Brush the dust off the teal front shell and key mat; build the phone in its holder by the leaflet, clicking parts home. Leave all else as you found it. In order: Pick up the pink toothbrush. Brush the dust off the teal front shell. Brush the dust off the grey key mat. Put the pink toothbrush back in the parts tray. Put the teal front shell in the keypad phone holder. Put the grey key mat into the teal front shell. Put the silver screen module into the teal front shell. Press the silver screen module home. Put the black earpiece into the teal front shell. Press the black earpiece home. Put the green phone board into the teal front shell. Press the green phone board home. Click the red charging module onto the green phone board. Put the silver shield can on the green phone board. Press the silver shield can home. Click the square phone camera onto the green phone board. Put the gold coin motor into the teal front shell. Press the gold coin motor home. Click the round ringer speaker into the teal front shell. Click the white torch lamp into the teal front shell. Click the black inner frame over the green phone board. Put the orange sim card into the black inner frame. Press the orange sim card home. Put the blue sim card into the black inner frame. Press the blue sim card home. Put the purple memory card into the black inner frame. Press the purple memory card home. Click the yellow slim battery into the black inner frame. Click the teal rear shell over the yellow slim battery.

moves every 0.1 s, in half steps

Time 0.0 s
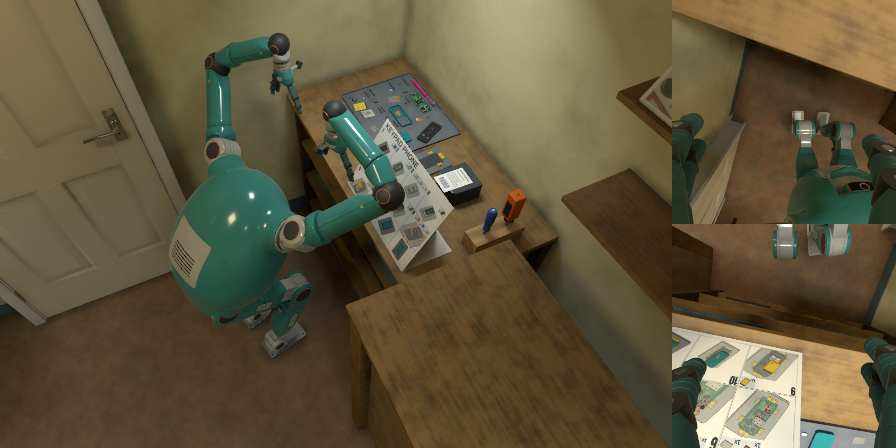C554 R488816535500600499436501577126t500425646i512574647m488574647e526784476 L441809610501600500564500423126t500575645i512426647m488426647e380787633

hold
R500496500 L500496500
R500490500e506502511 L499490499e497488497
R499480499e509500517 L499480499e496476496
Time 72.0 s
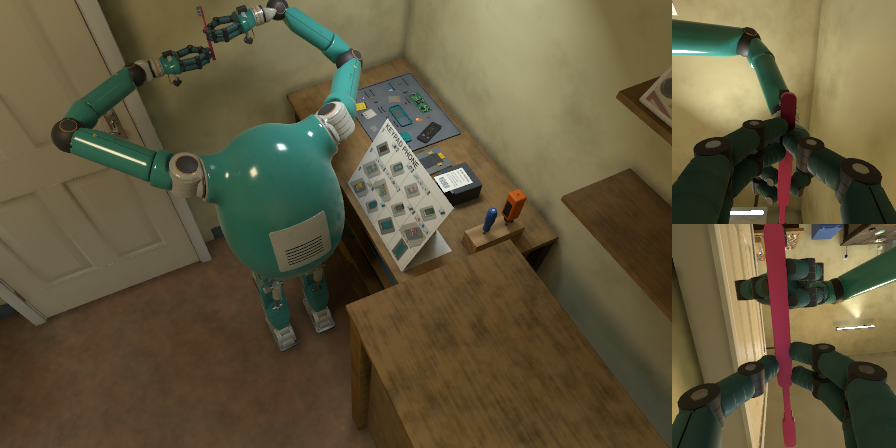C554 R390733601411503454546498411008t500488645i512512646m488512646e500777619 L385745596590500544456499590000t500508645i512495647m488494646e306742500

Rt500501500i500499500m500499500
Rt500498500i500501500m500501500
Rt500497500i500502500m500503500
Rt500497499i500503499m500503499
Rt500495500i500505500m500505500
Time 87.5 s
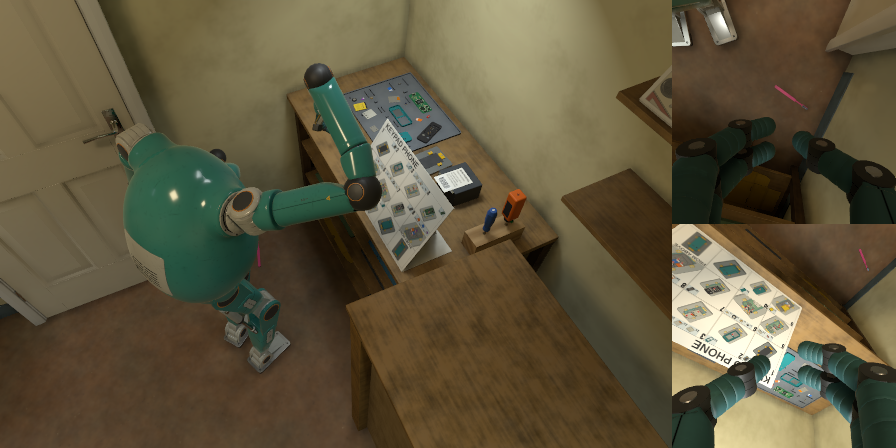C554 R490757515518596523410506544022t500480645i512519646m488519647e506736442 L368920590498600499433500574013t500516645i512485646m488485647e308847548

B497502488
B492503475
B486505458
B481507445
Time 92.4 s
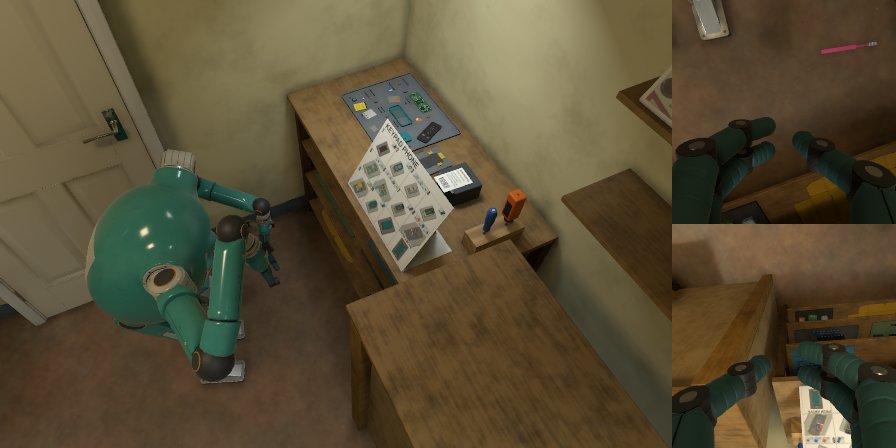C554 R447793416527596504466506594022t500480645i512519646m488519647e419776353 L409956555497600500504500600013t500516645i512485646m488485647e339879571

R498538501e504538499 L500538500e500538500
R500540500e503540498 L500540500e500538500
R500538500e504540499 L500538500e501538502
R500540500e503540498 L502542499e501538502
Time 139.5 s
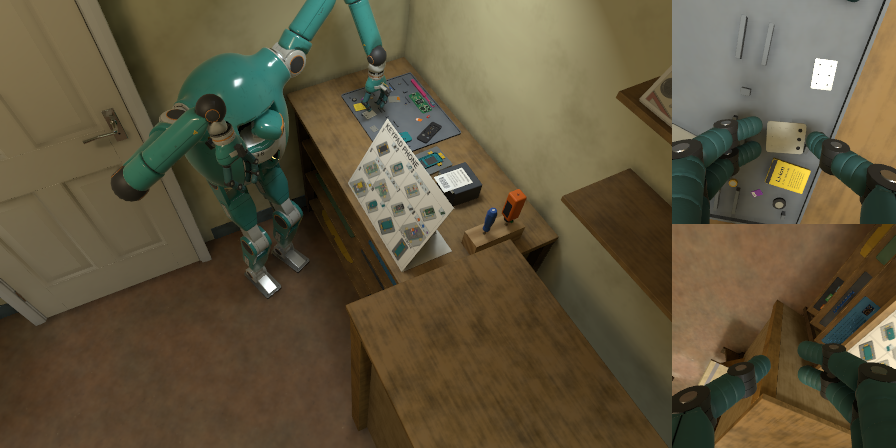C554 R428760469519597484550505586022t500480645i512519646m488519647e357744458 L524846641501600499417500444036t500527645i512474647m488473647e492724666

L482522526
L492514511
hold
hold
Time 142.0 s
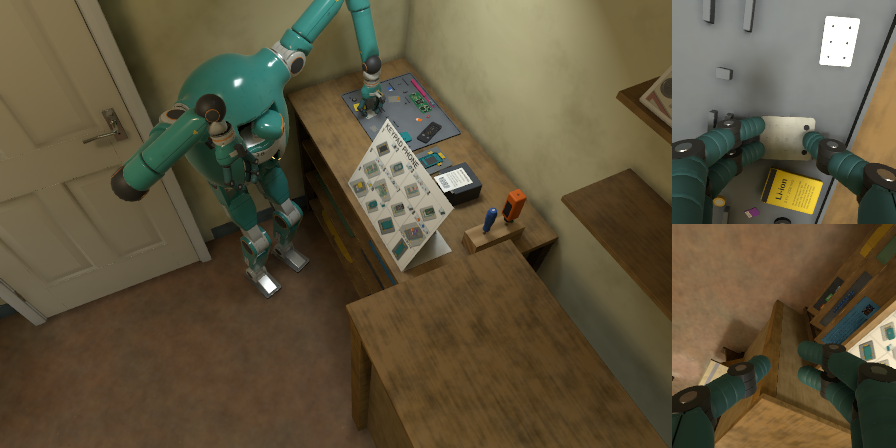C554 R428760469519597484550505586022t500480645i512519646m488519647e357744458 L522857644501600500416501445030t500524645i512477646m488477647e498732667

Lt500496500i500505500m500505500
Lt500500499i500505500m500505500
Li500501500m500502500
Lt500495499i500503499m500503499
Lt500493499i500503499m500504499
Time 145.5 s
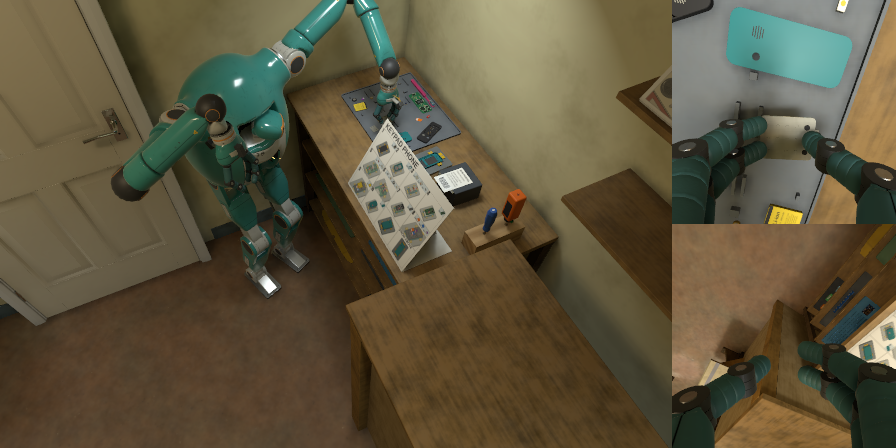C554 R428760469519597484550505586022t500480645i512519646m488519647e357744458 L536844620500600500416500445028t500524646i512478647m488478647e503742670

L521500465
L521500465500496498500e520580517
L522502463500474498500e523588511
L521502465500448500500
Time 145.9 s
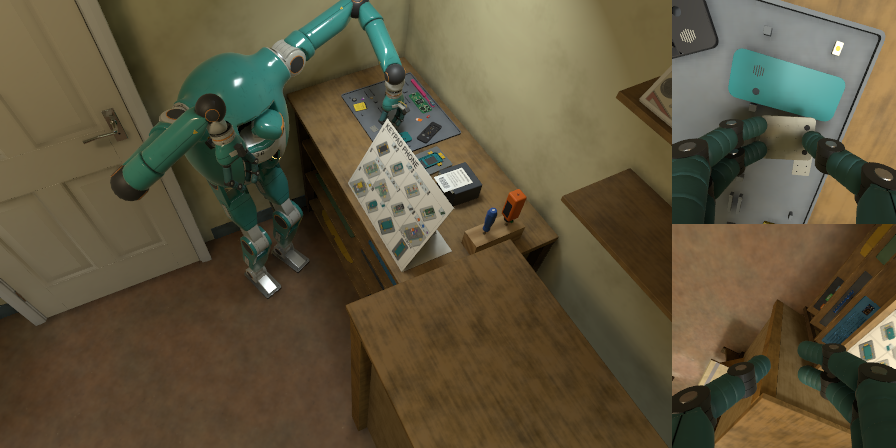C554 R428760469519597484550505586022t500480645i512519646m488519647e357744458 L541844612501600500421501438028t500524646i512478647m488478647e507759674

L522502463500432500500
L522500463500424500500
L520500462500420500500
L522502463502418500500
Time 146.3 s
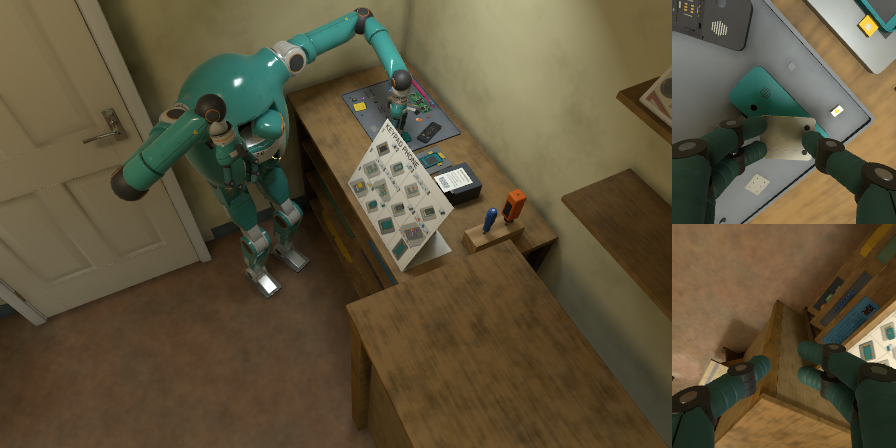C554 R428760469519597484550505586022t500480645i512519646m488519647e357744458 L545844604500600500466500406028t500524646i512478647m488478647e512772670

L522502463502418500500
L522500463500418498500
L521500465500418498500
L521500465500418500500
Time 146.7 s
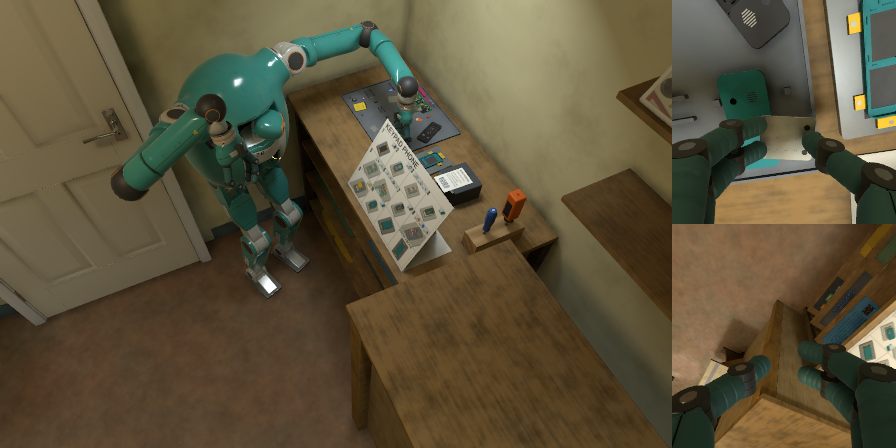C554 R428760469519597484550505586022t500480645i512519646m488519647e357744458 L550844596500600500527500404028t500524646i512478647m488478647e517781663

L522500463502418500500
L522500463502418500500
L521502465500418498500
L521502465500418498500
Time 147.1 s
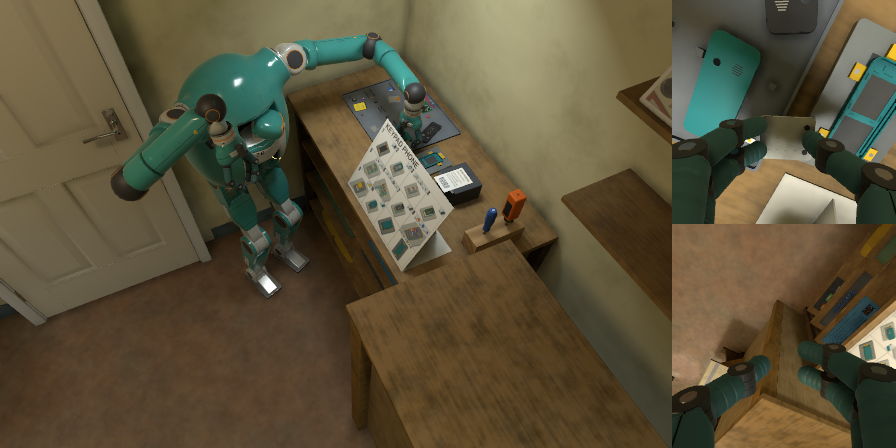C554 R428760469519597484550505586022t500480645i512519646m488519647e357744458 L555844588499600500578501438028t500524646i512478647m488478647e520787654

L521500465500418498500
L522502463500420500500
L522506463502420500500
L521508465502418498500
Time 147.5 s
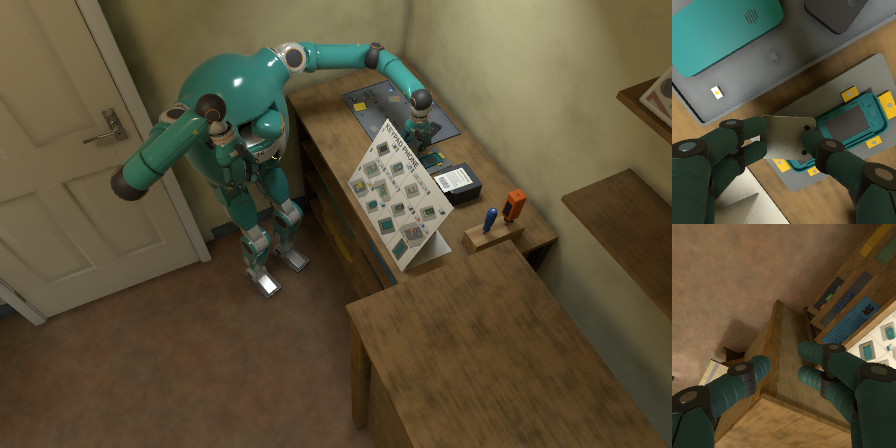C554 R428760469519597484550505586022t500480645i512519646m488519647e357744458 L560845580499600500600501494028t500524646i512478647m488478647e523792645

L521510467500418498500
L519514468500424498500
L514520476500452500500
L510522485500482500500
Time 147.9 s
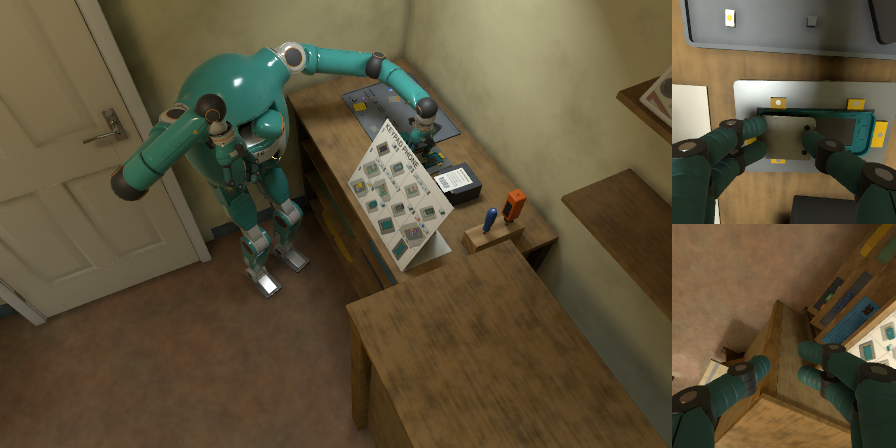C554 R428760469519597484550505586022t500480645i512519646m488519647e357744458 L564848573498600500590502545028t500524646i512478647m488478647e524795636

L505520493
L503514496
L500508500
hold
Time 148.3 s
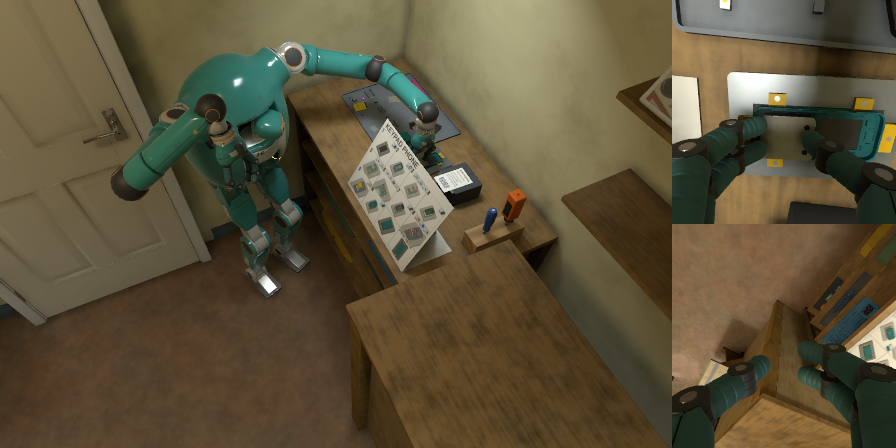C554 R428760469519597484550505586022t500480645i512519646m488519647e357744458 L564851572499600500589501546028t500524646i512478647m488478647e524797635

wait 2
Lt500495499m500504499
L500502500498500500500t500496499i500503499m500503499
L500506500
L500506502498500498500
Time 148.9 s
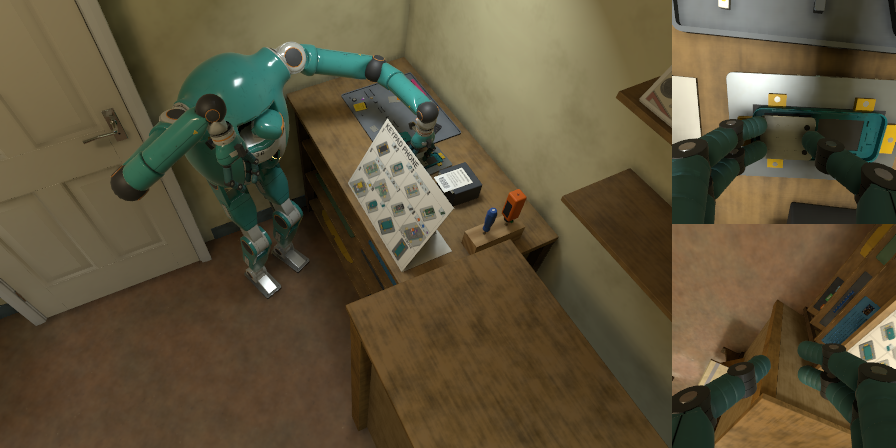C554 R428760469519597484550505586022t500480645i512519646m488519647e357744458 L564852572499600499589502546028t500524646i512478647m488478647e524797635

L500506502498500498500
Lt500497499
L500502500
L500502498
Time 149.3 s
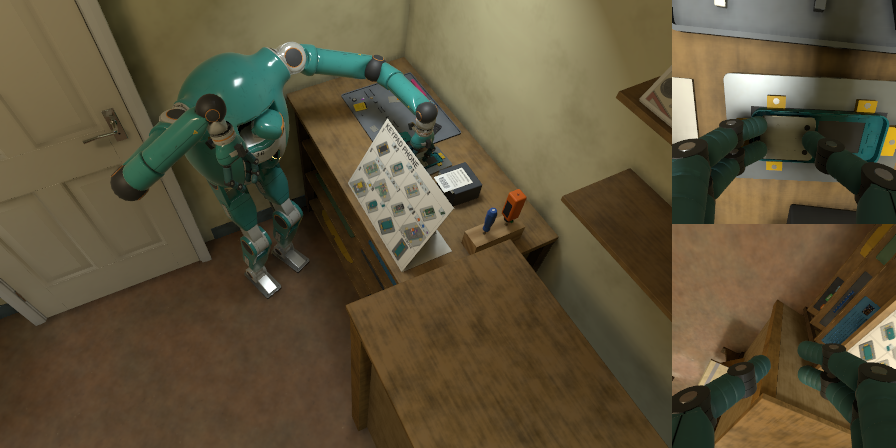C554 R428760469519597484550505586022t500480645i512519646m488519647e357744458 L564853573500600498589501546029t500524646i512478647m488478647e523798636

Li500502499
L500502500m500502499
Lt500498499i500501499m500501499
Lt500500499i500499500m500499500
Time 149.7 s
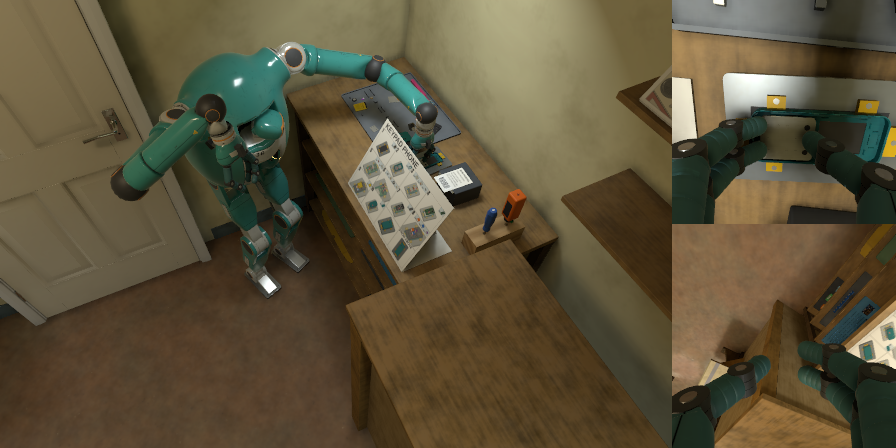C554 R428760469519597484550505586022t500480645i512519646m488519647e357744458 L564853572500600498589501546029t500524646i512478647m488478647e523798636

Lt500502500i500497500m500497500
hold
hold
L500498498
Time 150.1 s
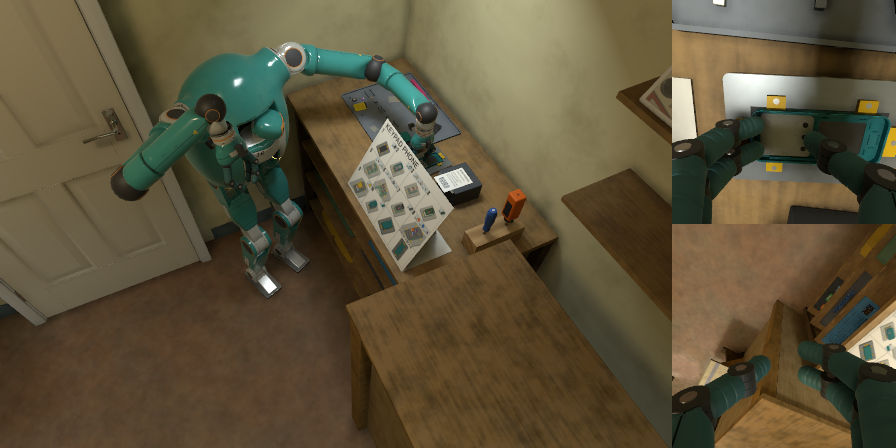C554 R428760469519597484550505586022t500480645i512519646m488519647e357744458 L564853572500600498589501546033t500525646i512475647m488476647e523798636

L501490496
L505482491
L513482478
L521490467
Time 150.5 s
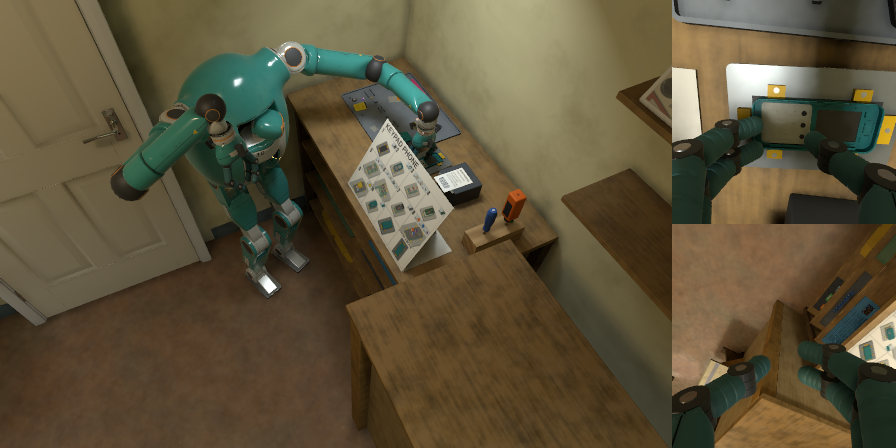C554 R428760469519597484550505586022t500480645i512519646m488519647e357744458 L566850570500600498589501546033t500526646i512475647m488475647e524797633

L519494468
L513496478
L507498491
hold
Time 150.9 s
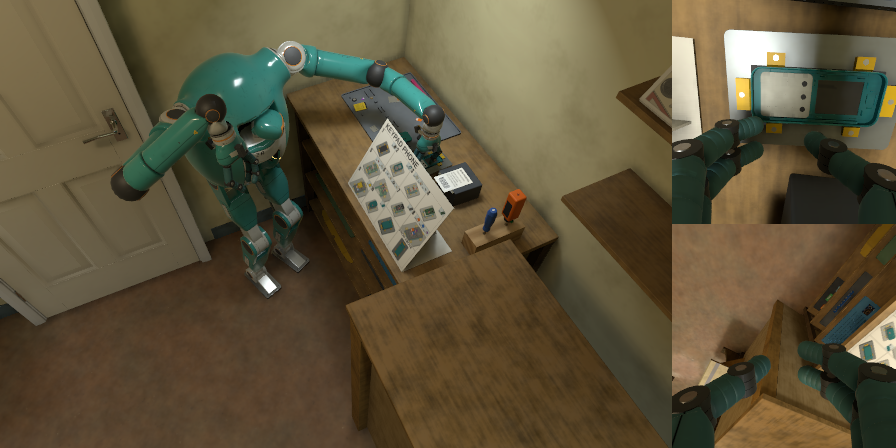C554 R428760469519597484550505586022t500480645i512519646m488519647e357744458 L569849565500600498589501546033t500526646i512475647m488475647e525796627

hold
hold
L495482520t500502500i500499500m500498500
L490466545500502500500
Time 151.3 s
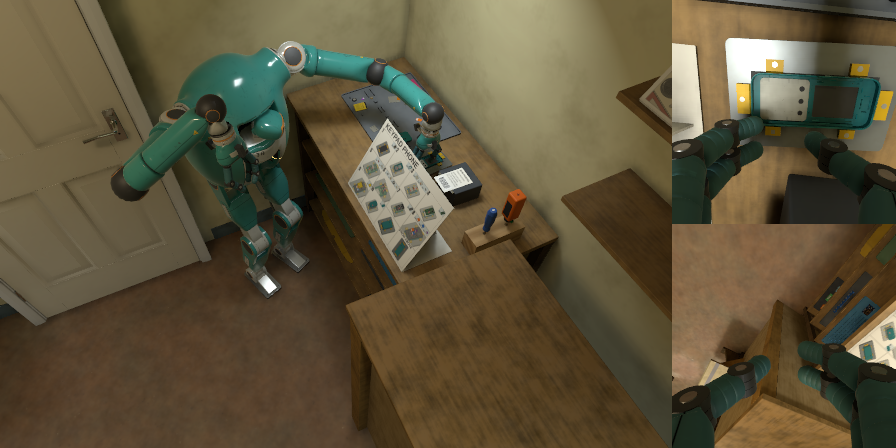C554 R428760469519597484550505586022t500480645i512519646m488519647e357744458 L568846568500600498589501546035t500526646i512475647m488475647e525795629

L484470585500508500500m500499500
L476486614500512502500
L472494627500514502500e469474621
L471498629502516500500
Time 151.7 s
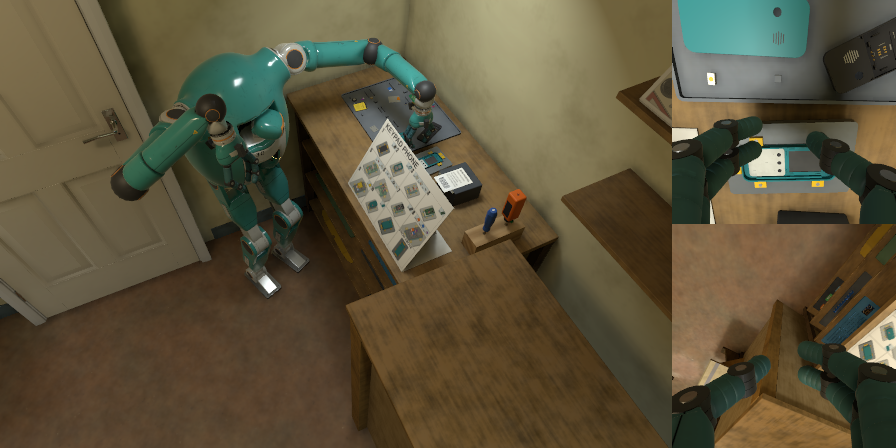C554 R428760469519597484550505586022t500480645i512519646m488519647e357744458 L563843592500600498593501537036t500527646i512474647m488474647e521790651

L473500630502516500500
L474500628500514502500
L475500618500514502500e453390574
L477498606502512502500e458356538
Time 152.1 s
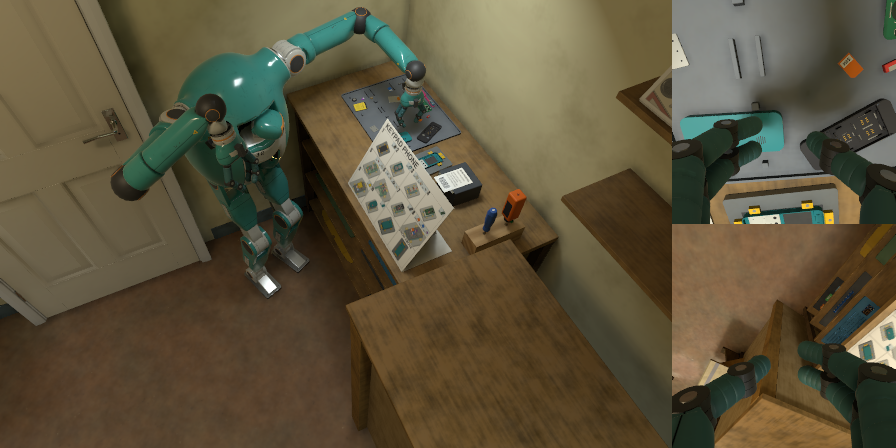C554 R428760469519597484550505586022t500480645i512519646m488519647e357744458 L557844619500600499597500526036t500527646i512474647m488474647e510772673

L478498600502512500500
L478496598500512500500e466342469
L478498598500512500500e472376458
L480496610500510500500e470414471
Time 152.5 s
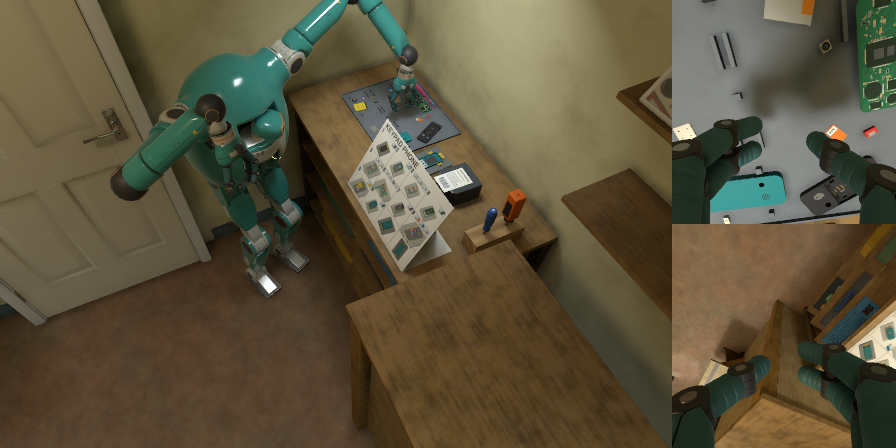C554 R428760469519597484550505586022t500480645i512519646m488519647e357744458 L552844640500600499599500517036t500527646i512474647m488474647e503740669

L477498622502512500500e469444488
L476502614502512500500
L476510596500510500500
L484520568
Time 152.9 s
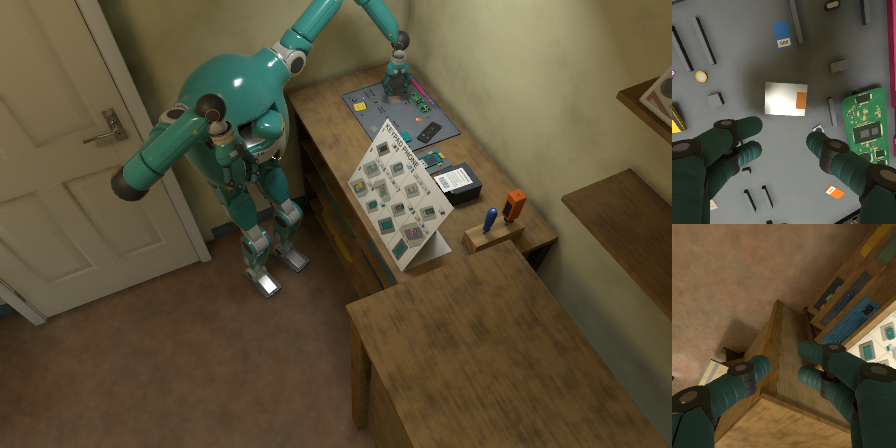C554 R428760469519597484550505586022t500480645i512519646m488519647e357744458 L548845663501600499599500510036t500527646i512474647m488474647e497732668

L492526539
L496520516
L499508504502500500500
hold
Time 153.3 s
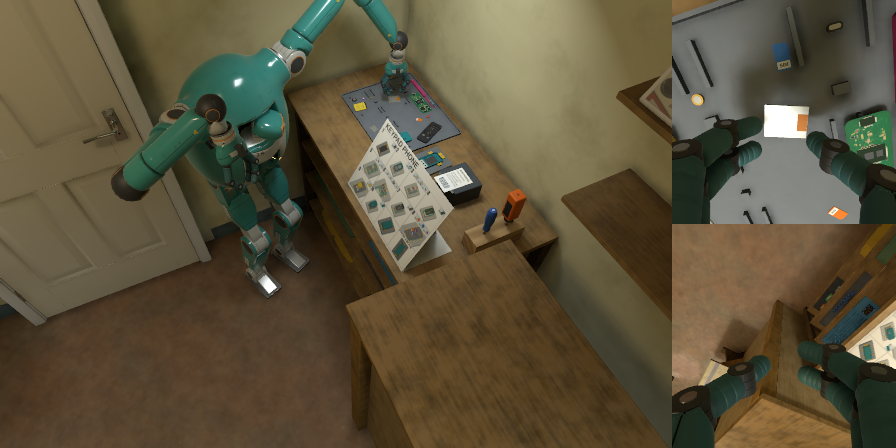C554 R428760469519597484550505586022t500480645i512519646m488519647e357744458 L547849666500600500600500510036t500527646i512474647m488474647e498734670

L498500500
hold
L500506500
L500512498
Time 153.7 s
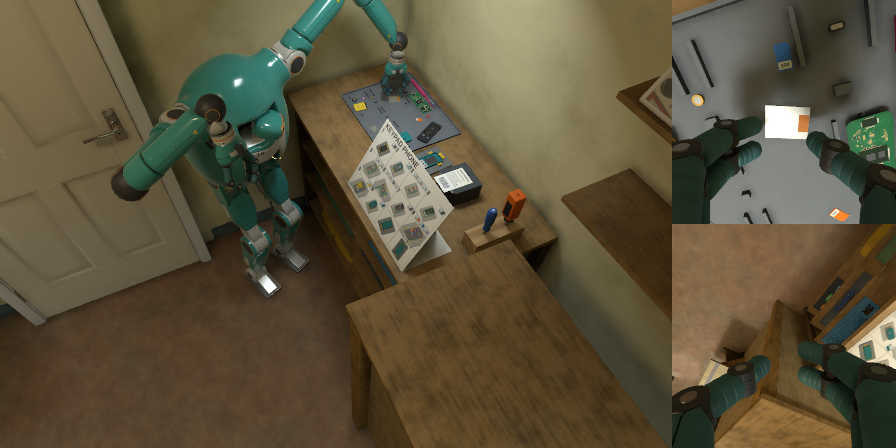C554 R428760469519597484550505586022t500480645i512519646m488519647e357744458 L547849666500600500600500510036t500527646i512474647m488474647e498734670

L500520498
L500524498502500500500
L500528498
L500528498
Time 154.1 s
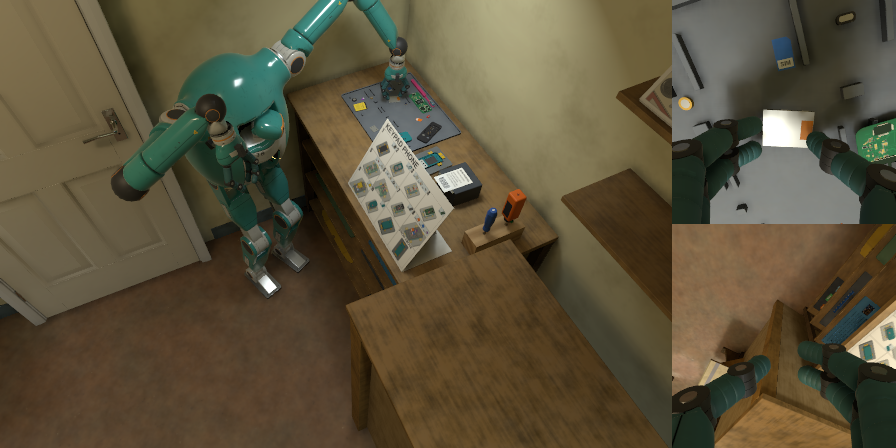C554 R428760469519597484550505586022t500480645i512519646m488519647e357744458 L547855666500600501600500510036t500527646i512474647m488474647e500738671

L500522498
L500516500
hold
hold
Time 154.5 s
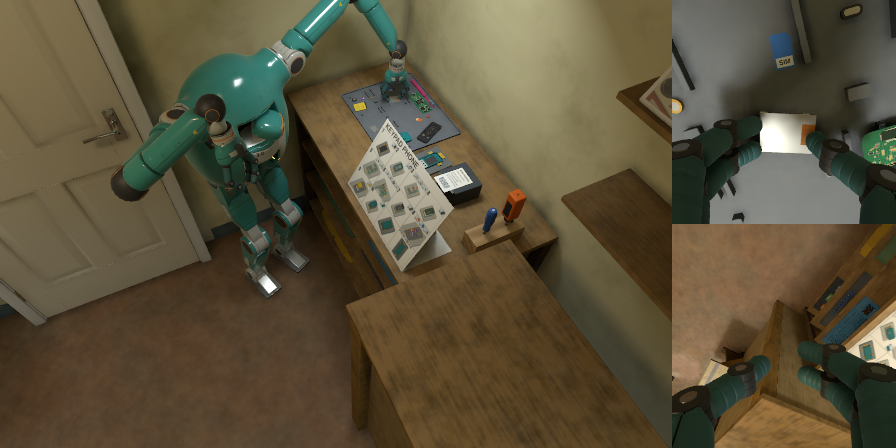C554 R428760469519597484550505586022t500480645i512519646m488519647e357744458 L547857665500600501600500510036t500527645i512474647m488474647e501740671

L498506500
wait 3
L498504502
hold
hold
Lt500498500i500503500m500502500
L500504500t500495500i500505500m500505500
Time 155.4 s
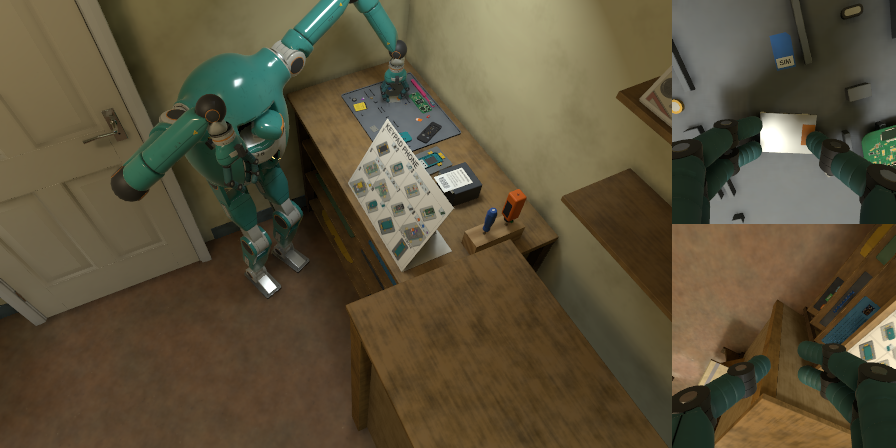C554 R428760469519597484550505586022t500480645i512519646m488519647e357744458 L547857665500600501600499510036t500527645i512474647m488474647e501740671

Li500505500
Lt500495500i500505500m500505500
Lt500495500i500506500m500505500
Lt500499500i500506500m500505500
Li500506500m500506500
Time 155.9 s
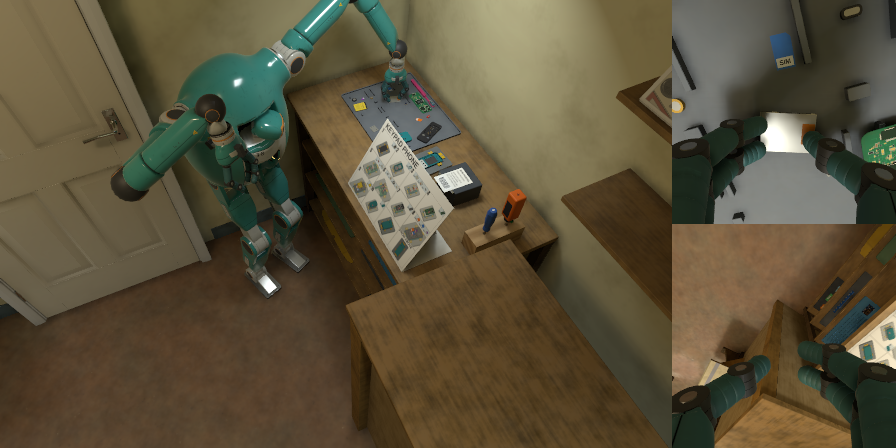C554 R428760469519597484550505586022t500480645i512519646m488519647e357744458 L547857665500600501600500510029t500525646i512479648m488478647e501740671

Li500502499m500506499
Lt500499499m500507499
Lm500507499
hold
Lt500499500
hold
Lt500499500m500507499
hold
Lt500496499i500502500m500504499
Lt500493498i500504499m500506498
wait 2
L500502500
L500496500
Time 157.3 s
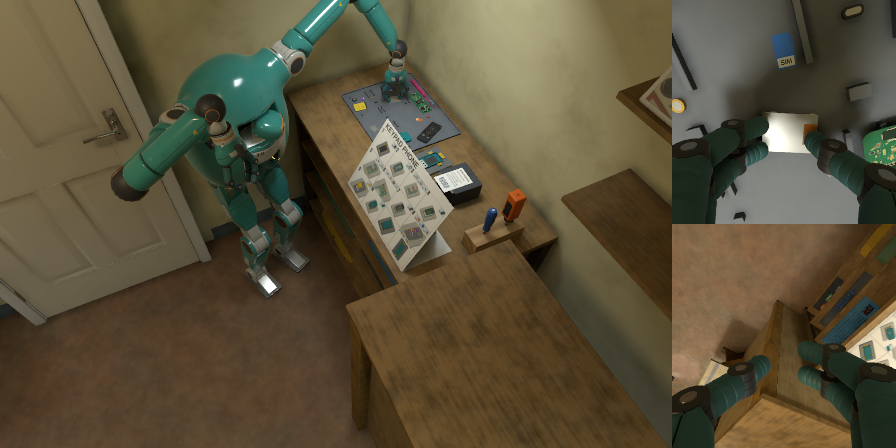C554 R428760469519597484550505586022t500480645i512519646m488519647e357744458 L547857665500600501600500510029t500526646i512479647m488480647e501740671

L500490502
L500482500
L500478500
L500480500
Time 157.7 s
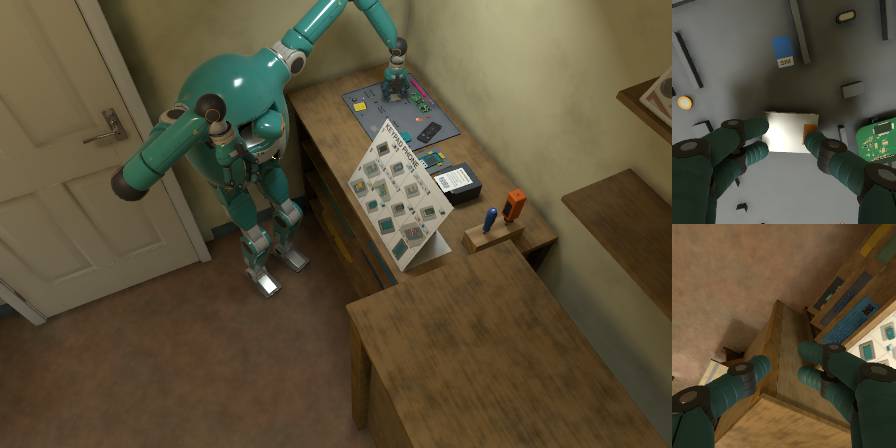C554 R428760469519597484550505586022t500480645i512519646m488519647e357744458 L547854665500600501600500510029t500526646i512479647m488480647e500737670

L500486500
L500490500
L500494500
hold
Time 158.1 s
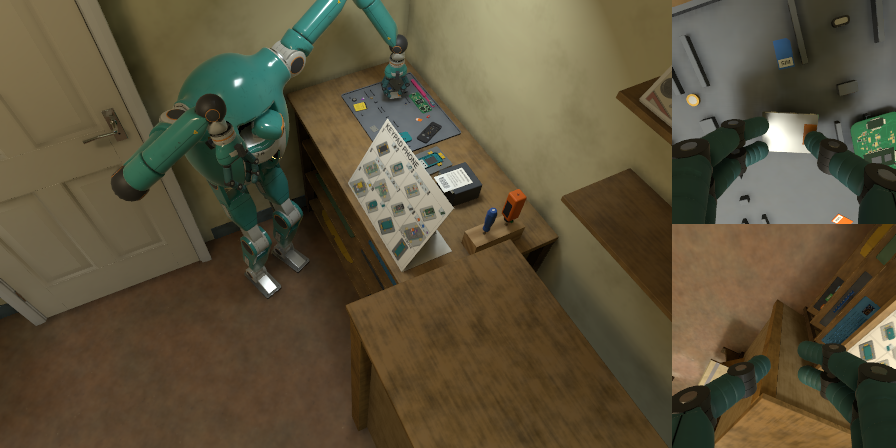C554 R428760469519597484550505586022t500480645i512519646m488519647e357744458 L547851665500600501600500510029t500526646i512479647m488480647e499736670

hold
L503482492
L509466481500506500500
L516466456500532500500
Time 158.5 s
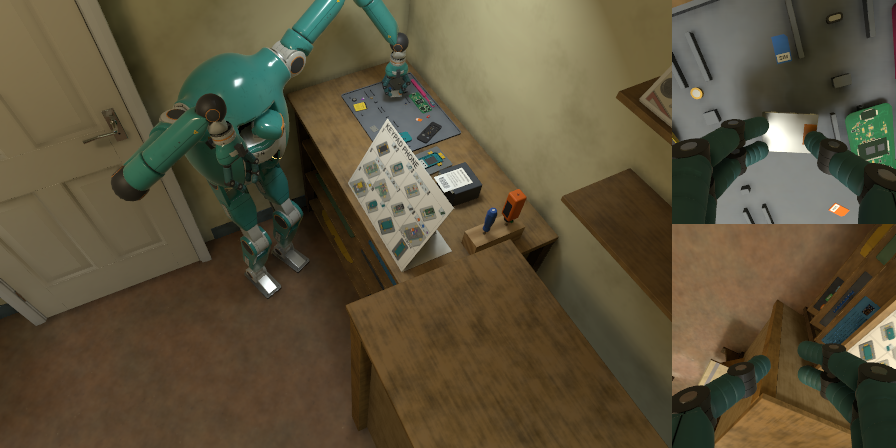C554 R428760469519597484550505586022t500480645i512519646m488519647e357744458 L548847664500600501600500508029t500526646i512479647m488480647e498733669

L524478433498558502500
L527488421498574502500
L530496419498578500500
L530500419500580500500
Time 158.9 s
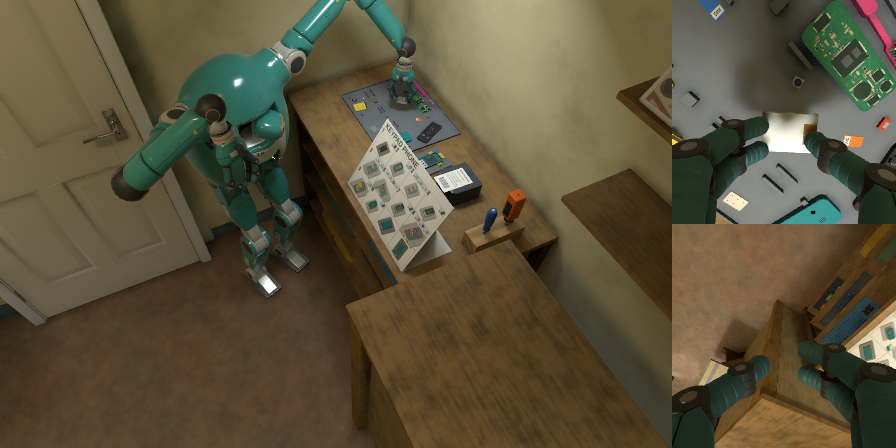C554 R428760469519597484550505586022t500480645i512519646m488519647e357744458 L553844648500600500591500458029t500526646i512479647m488480647e500737670

L528502419498580500500
L528502417498580500500
L528502417498578500500
L530502417498578500500
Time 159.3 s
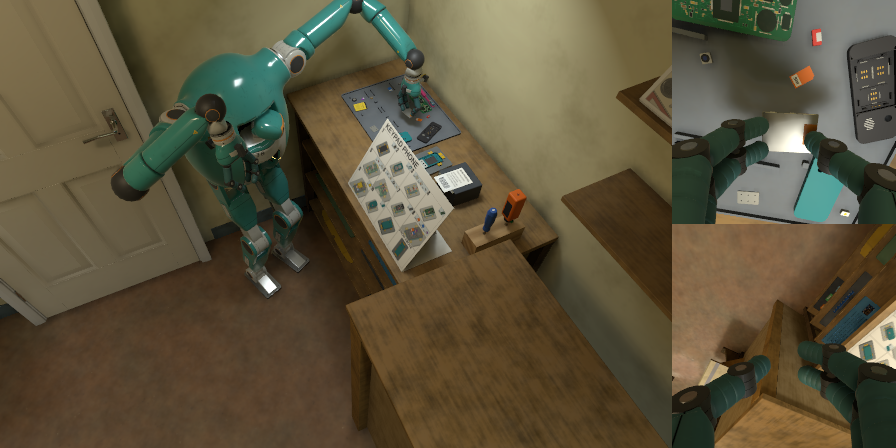C554 R428760469519597484550505586022t500480645i512519646m488519647e357744458 L559844630500600499550499414029t500526646i512479647m488480647e506754673

L530502419500580500500
L528502417500580500500
L528502417498580500500
L528500417498580498500
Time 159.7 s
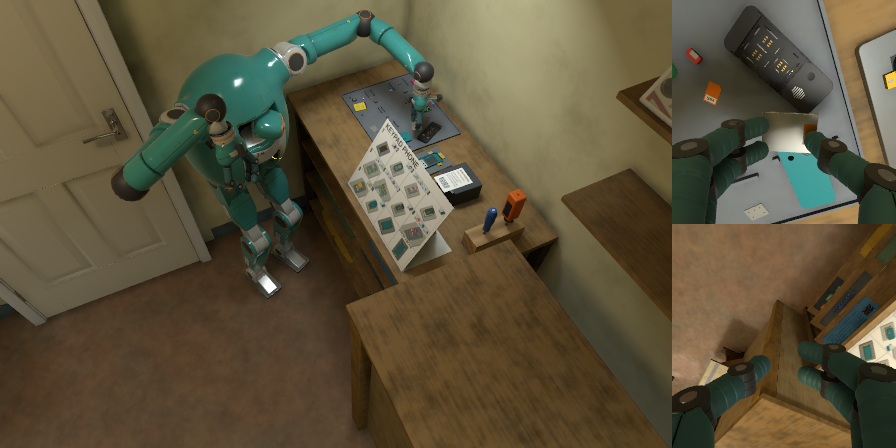C554 R428760469519597484550505586022t500480645i512519646m488519647e357744458 L566844612500600498492498400029t500526646i512480647m488480647e515774667

L528500419500580498500
L528502419500580498500
L528502417498580498500
L528506419498580498500
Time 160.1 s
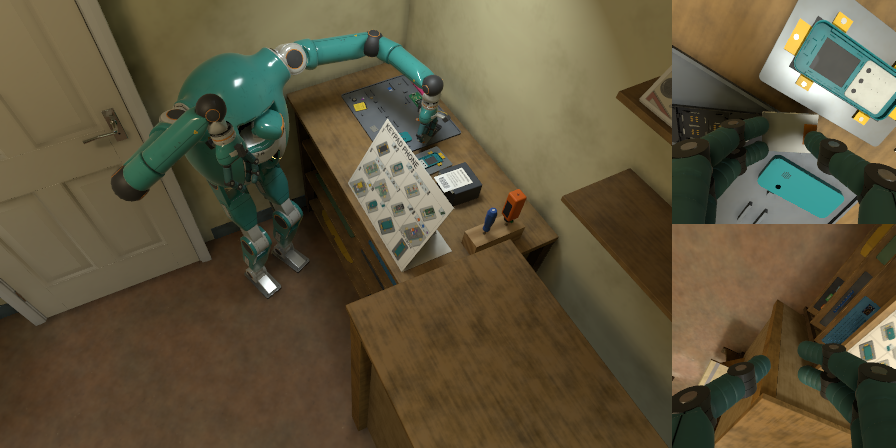C554 R428760469519597483550505586022t500480645i512519646m488519647e357744458 L572844594501600498437499423029t500526646i512480647m488480647e522784652

L527510423500576498500
L524518435500552498500
L517526450500526500500
L510528471
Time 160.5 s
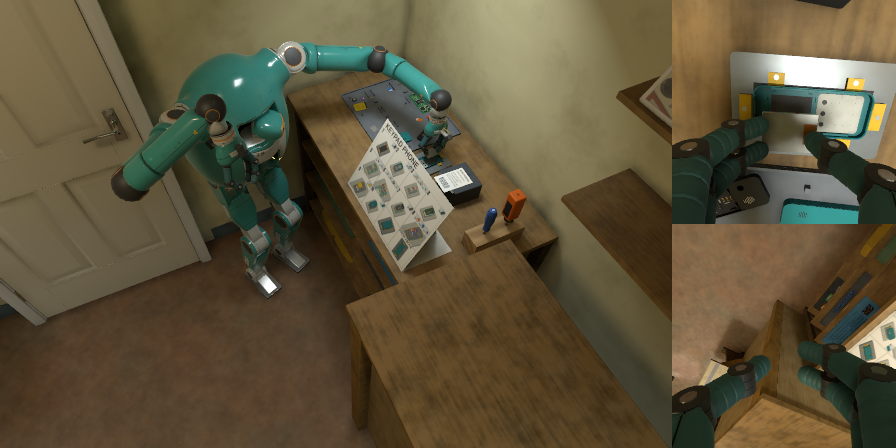C554 R428760469519597484550505586022t500480645i512519646m488519647e357744458 L577848580500600498412499453029t500526646i512480647m488480647e526789636

L504526488
hold
L498506500
L500500500
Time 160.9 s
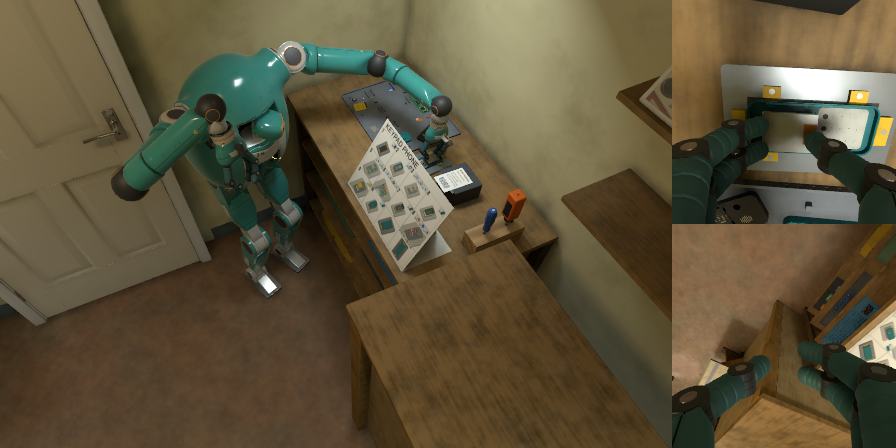C554 R428760469519597484550505586022t500480645i512519646m488519647e357744458 L577851578500600498411499454029t500526646i512480647m488480647e526791634

hold
hold
L500502500500500498500t500495499i500504499m500505499
L500504500i500503499
L500508500t500496499
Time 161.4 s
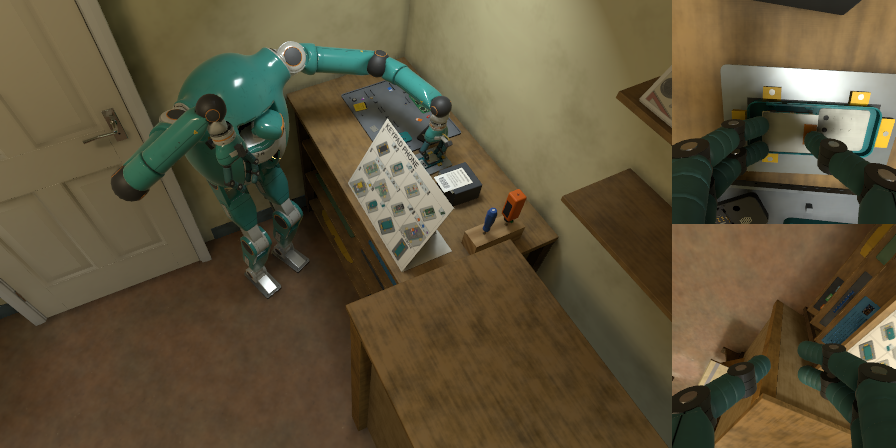C554 R428760469519597484550505586022t500480645i512519646m488519647e357744458 L577851578501600498411500454029t500526646i512480647m488480647e526791634

L500510500500500498500m500504499
L498508500i500502499
L500504500t500497499
L500504500
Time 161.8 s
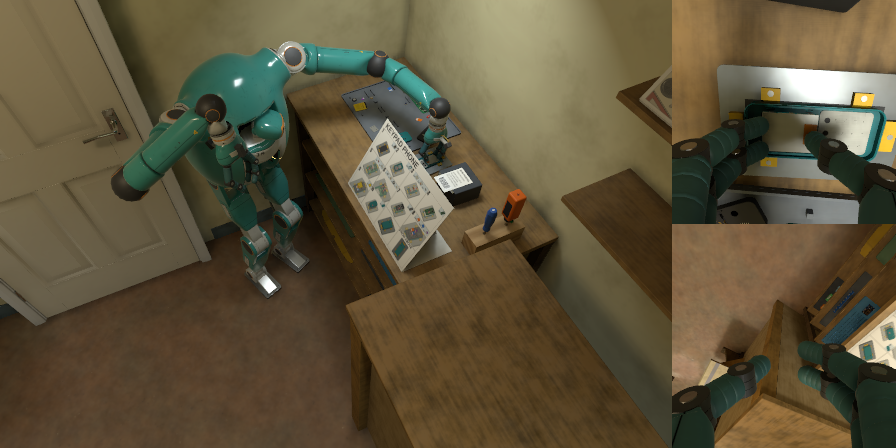C554 R428760469519597484550505586022t500480645i512519646m488519647e357744458 L577853578502600498411501454029t500526646i512480647m488480647e526792635

L500504500
L500504500
Lm500503499
Lt500498499i500499500m500501499
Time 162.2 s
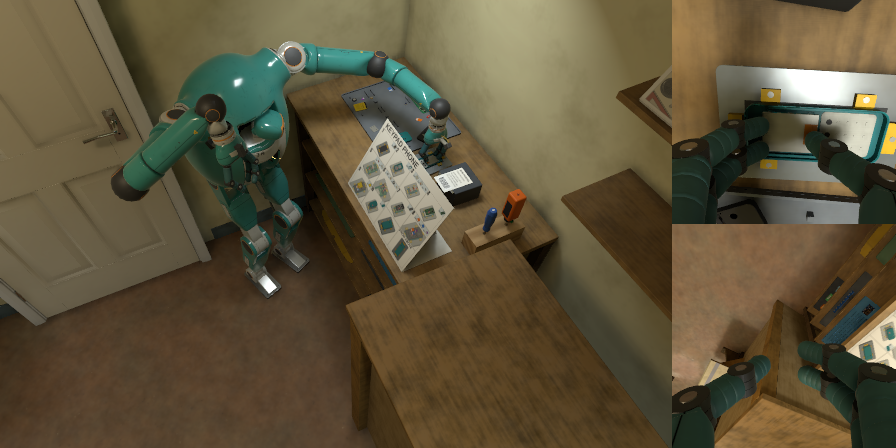C554 R428760469519597484550505586022t500480645i512519646m488519647e357744458 L577854578502600498411501454029t500526646i512480646m488480647e525792634

Lt500500499i500496500m500497499
Lt500501500i500494500m500494500
Lm500494500
hold
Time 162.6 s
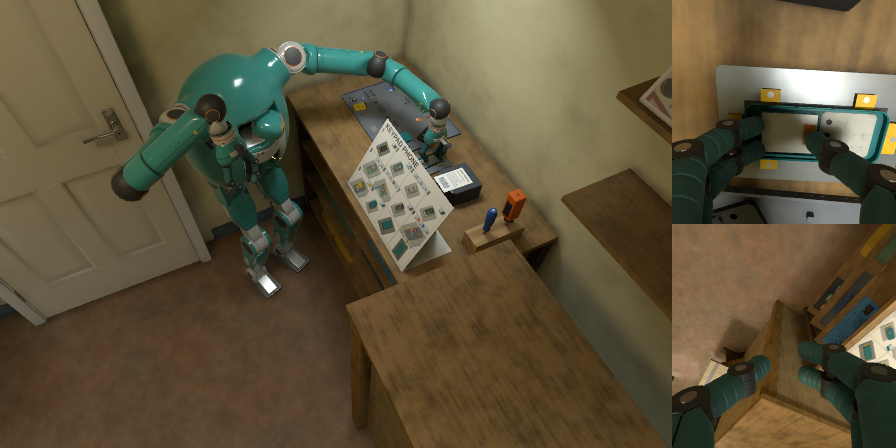C554 R428760469519597484550505586022t500480645i512519646m488519647e357744458 L577854578502600498411501454034t500527645i512475646m488476647e525792634

L500498500m500498500
L500488502
L497478504
L488478514
